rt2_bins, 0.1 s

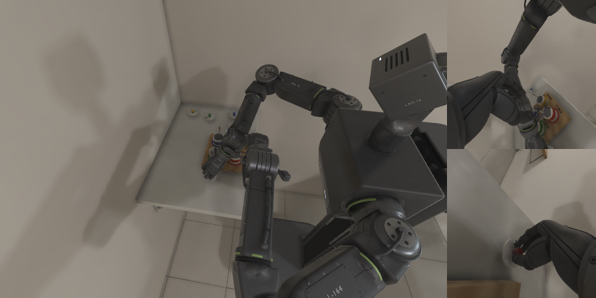R 509 -86 50, 34 -22 -91, 42 91 -7, 11, tips 13 28 104, 18 52 105, 3 52 105, -11 47 103, -23 48 92. L 346 -44 281, 16 -36 -92, 13 93 -34, 33, tips 13 -17 104, 18 -62 105, 3 -62 106, -10 -62 102, -23 -64 91. Camera 387 398 804, 9 -64 -77, -99 -15 1

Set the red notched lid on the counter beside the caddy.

0 120 129 123 129 129 127 255 128 128 128 128 128 128 128 128 128 128 128 128 128 128 128 128 128 128 128 128 128 150 128 128 128 128 128 128 128 128 128 128 128 128 128 128 128
